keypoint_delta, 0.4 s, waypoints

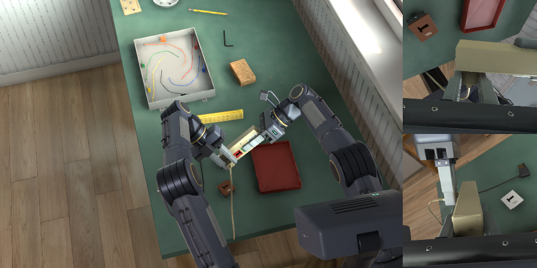R 55 1338 970, -75 62 -23, 2 37 93, 29. L -1 1364 920, 66 68 -31, 75 -62 23, 24. Camera 1533, -5 80 60, 100 6 0

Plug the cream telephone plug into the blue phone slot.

R501500501501513530500491477 L501503504515485502483512494
